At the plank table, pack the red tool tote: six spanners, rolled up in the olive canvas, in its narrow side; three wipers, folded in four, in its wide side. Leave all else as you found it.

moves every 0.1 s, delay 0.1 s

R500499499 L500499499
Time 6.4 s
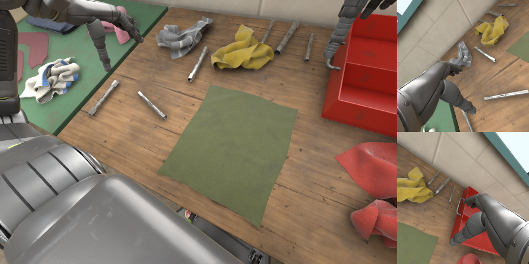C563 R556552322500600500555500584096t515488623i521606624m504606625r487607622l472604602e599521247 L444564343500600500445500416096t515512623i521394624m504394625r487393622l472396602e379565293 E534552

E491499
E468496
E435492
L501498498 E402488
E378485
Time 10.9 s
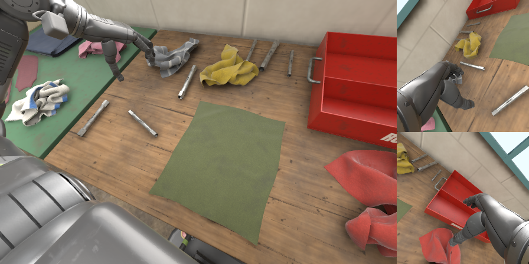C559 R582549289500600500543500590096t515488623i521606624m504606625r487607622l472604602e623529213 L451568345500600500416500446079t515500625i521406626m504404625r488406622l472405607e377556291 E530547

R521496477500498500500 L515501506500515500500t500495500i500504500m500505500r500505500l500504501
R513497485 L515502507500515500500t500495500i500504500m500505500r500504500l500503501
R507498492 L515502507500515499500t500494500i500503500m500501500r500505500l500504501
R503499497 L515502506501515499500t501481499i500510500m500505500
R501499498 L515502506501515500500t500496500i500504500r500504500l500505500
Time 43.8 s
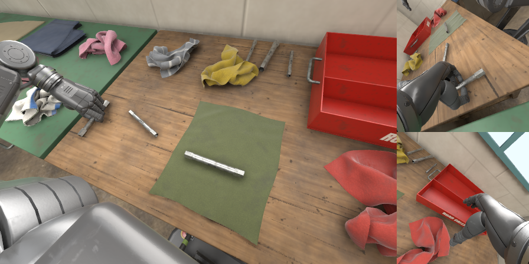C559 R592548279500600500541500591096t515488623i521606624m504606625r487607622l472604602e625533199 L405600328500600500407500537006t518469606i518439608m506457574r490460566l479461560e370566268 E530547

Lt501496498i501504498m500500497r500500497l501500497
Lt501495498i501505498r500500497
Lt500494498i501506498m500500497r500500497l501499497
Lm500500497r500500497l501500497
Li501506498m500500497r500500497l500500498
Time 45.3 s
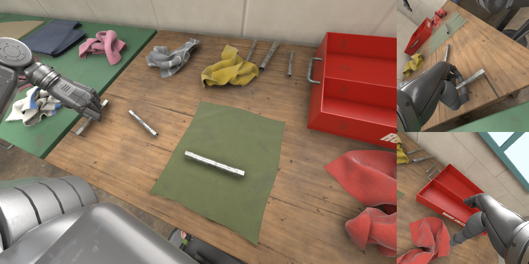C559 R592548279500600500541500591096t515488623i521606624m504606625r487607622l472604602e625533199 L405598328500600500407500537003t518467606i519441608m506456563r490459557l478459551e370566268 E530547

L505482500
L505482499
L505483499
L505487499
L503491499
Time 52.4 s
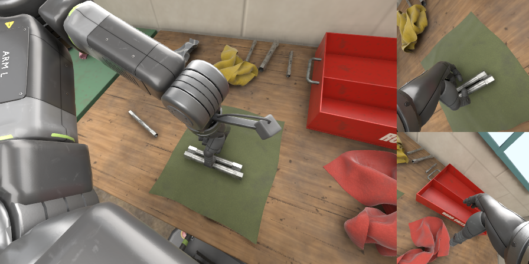C558 R592548279500600500541500591096t515488623i521606624m504606625r487607622l472604602e625533199 L498597289481589459462455419011t518472607i518436606m506456568r490460560l478459554e431524328 E530547

Lr500500502l501502503
Lr500500502l501501503
Lm500500501r500500502
Li499495503r500500502l500500502
Lr500500502l500500501
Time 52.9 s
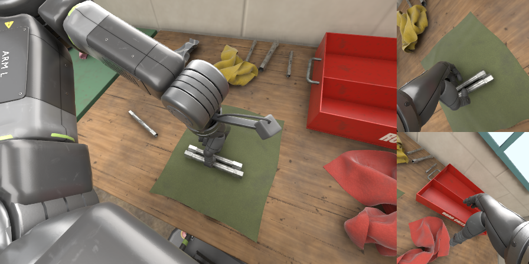C558 R592548279500600500541500591096t515488623i521606624m504606625r487607622l472604602e625533199 L498597289481589460462455419012t517472607i518434607m506457574r490460565l479461559e431524328 E530547

hold
Li499495502
L499500500
L499498500e499504501
L500493501
L500488502
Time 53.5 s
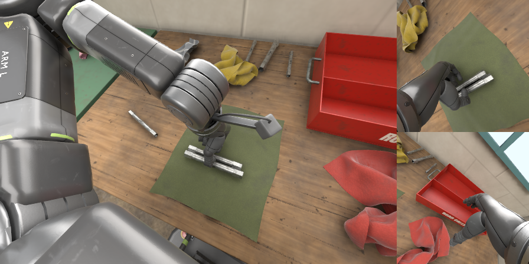C558 R592548279500600500541500591096t515488623i521606624m504606625r487607622l472604602e625533199 L498596289481589460462455419013t517472607i517432609m507457574r490460566l479461560e431524328 E530547

L499481504500502500500i500500499
L498476507501505500500i501503499
L497472512502508499500t500501500i501503498
L495470517504512499500e479497493
L494469521504515498500t500502500i500500499
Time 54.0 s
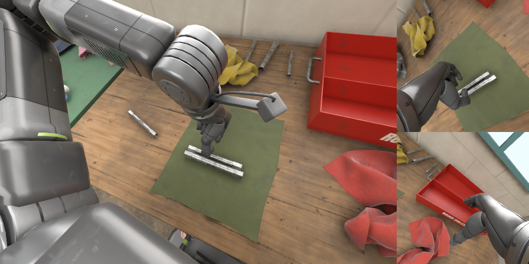C559 R591548278500600500541500591096t515488623i521606624m504606625r487607622l472604602e625533199 L498586292479590462457456421013t517473606i517432608m506457574r490460566l479461560e426520325 E530547

L493468523504516498500
L493467524505517498500i500498500
L493467523506517498500
L493469521505516498500t500502500e485502493
L494473519504514499500e488505497
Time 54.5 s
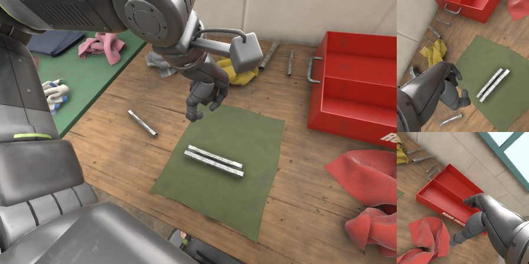C559 R591547278500600500541500591096t515488623i521606624m504606625r487607622l472604602e625533199 L495570305473593476434464433016t517474606i517431607m506457574r490460566l479461560e414519320 E530547

L495480515503512499500i499499500e493503497
L496485511502508499500e495501497
L497491505502505500500
L499495501501502500500
hold
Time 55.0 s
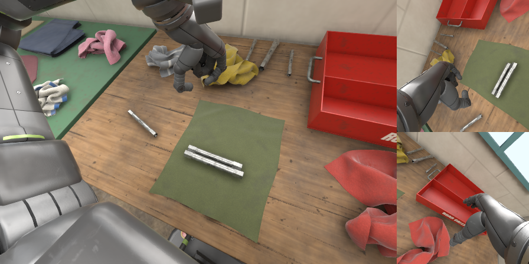C559 R591547278500600500541500591096t515488623i521606624m504606625r487607622l472604602e625533199 L492560312472595486423469445018t517476606i517430607m506457574r490460566l479461560e410520318 E530547

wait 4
L500500499
hold
hold
hold
L499499499
L498499500
L497498502
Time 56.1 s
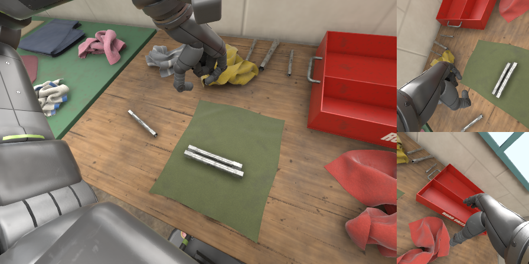C559 R591547278500600500541500591096t515488623i521606624m504606625r487607622l472604602e625533199 L493560312472595487422469445018t517476606i517430607m506457574r490460566l479461560e410520318 E530547

L495497505501500500500
L493496507501500499500e491498494
L491495510501500499500e489497492
L489493511502501499500e486498491
L486493513502501498500e485500489
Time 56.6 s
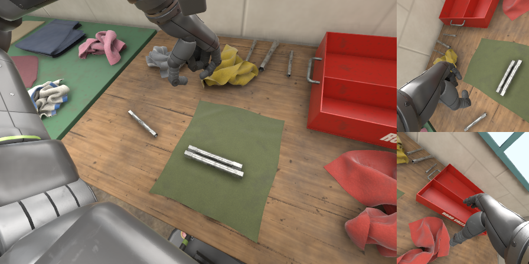C559 R591548278500600500541500591096t515488623i521606624m504606625r487607622l472604602e625533199 L490559317472595488422470445018t517476606i517430607m506457574r490460566l479461560e407520316 E530547

L485492515502501497500e481501487
L482493517502501497500e481504487
L480492518502501497500e481504486
L478492519502502496500e479506484
L477492519502503495500e479509484
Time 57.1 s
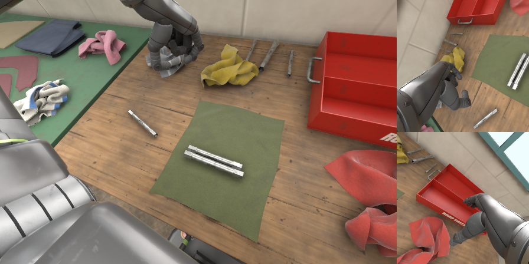C559 R591548278500600500541500591096t515488623i521606624m504606625r487607622l472604602e625533199 L481555326477597491419476446018t517476606i517430607m506457574r490460566l479461560e397521310 E530547

L475493520503503494500e479513484
L475494520503504493500e478516483
L474496520503505492500e479519483
L474498520504505491500e480524484
L476500520505506490500e483527486
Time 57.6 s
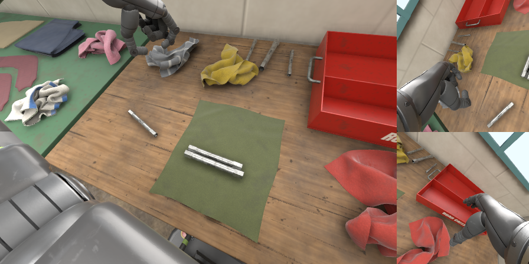C559 R591547278500600500541500591096t515488623i521606624m504606625r487607622l472604602e625533199 L469553337490599497413489451018t517476606i517430607m506457574r490460566l479461560e386528301 E530547

L479503520505508489500e486531489
L482506520505509488500e490535491
L486508520507510488500
L492511519508511487500
L499512519509512487500
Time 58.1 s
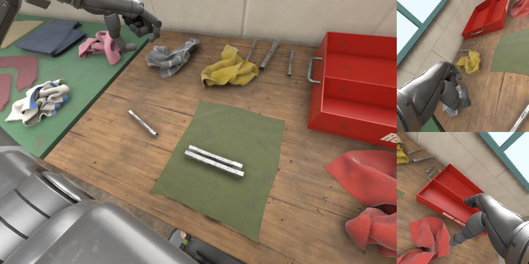C559 R592548279500600500541500591096t515488623i521606624m504606625r487607622l472604602e625533199 L461556348511599507407513465018t517476606i517430607m506457574r490460566l479461560e379545296 E530547

L506513519510513486500e509543508
L512515519507511487500e515548514
L519518520502511486500e523548521
L525523520497511487500e526538524
L528523516494509490500e526527523
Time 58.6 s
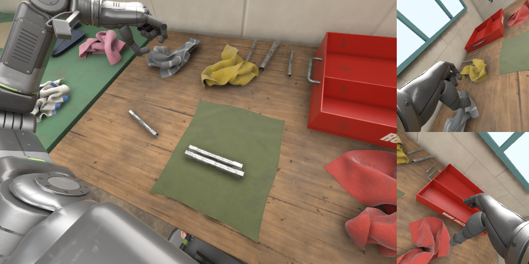C559 R592548279500600500541500591096t515488623i521606624m504606625r487607622l472604602e625533199 L466565359536593510408537485018t517476606i517430607m506457574r490460566l479461560e383564299 E530547

L530519513494508493500e526519522
L536515510495509494500e530513524
L541514508496511495500e533509526
L545512506497511496500e534504526
L547509504498512498500e535499526
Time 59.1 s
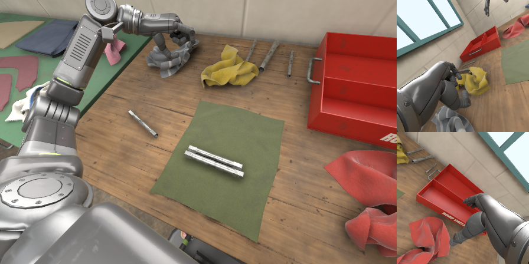C559 R591548278500600500541500591096t515488623i521606624m504606625r487607622l472604602e625533199 L485574364547588494412547497018t517476606i517430607m506457574r490460566l479461560e398574311 E530547

L547504502500512500500e535493525
L547502499502512501500e536489524
L546499498503511502500e536484523
L544497497504511503500e535480521
L541497497505510504500e535478518
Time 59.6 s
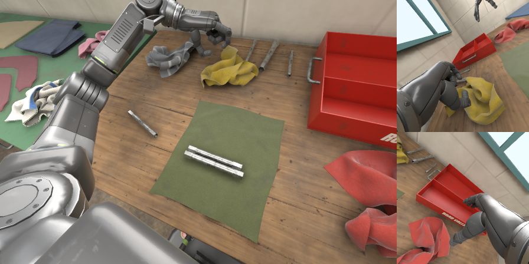C559 R591548278500600500541500591096t515488623i521606624m504606625r487607622l472604602e625533198 L509576364543589485412545516018t517476606i517430607m506457574r490460566l479461560e417570324 E530547

L539497497507509505500e534476515
L536496497508508505500e532474513
L532496498508507505500e530474510
L528495500509507505500e529473508
L524493501509506506500e527472505
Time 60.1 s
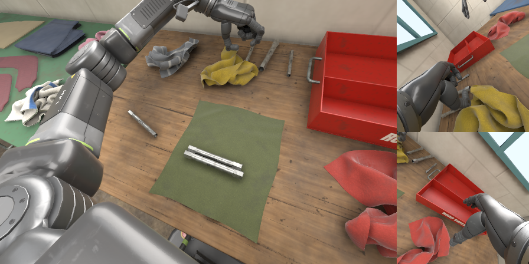C559 R591548278500600500541500591096t515488623i521606624m504606625r487607622l472604602e625533198 L528576364533594490413534536018t517476606i517430607m506457574r490460566l479461560e434557331 E530547

L520493502510505506500e524473503
L516490503510504506500e521474501
L513490505510503505500e520475500
L511489505510502505500e518476499
L508488506509502505500e516477497
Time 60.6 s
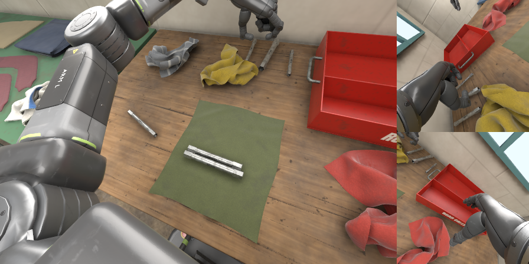C559 R591547278500600500541500591096t515488623i521606624m504606625r487607622l472604602e625533198 L537572366522597505414517547018t517476606i517430607m506457574r490460566l479461560e446543333 E530547

L505489506508501504500e515479498
L504489506508501504500e513482497
L503489505507501503500e511485497
L502491504506501503500e510488497
L501492504505500502500e508490498
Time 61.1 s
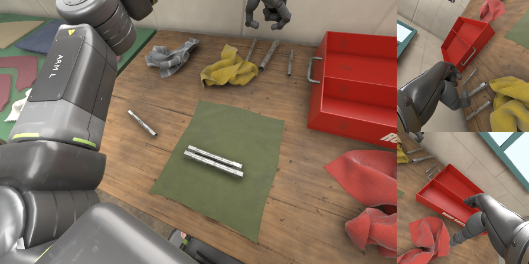C559 R591548278500600500541500591096t515488623i521606624m504606625r487607622l472604602e625533198 L539567370515597518414504551018t517476606i517430607m506457574r490460566l479461560e452532331 E530547

L501494502504500501500e505492498
L499496502502500501500
L499497500
hold
hold
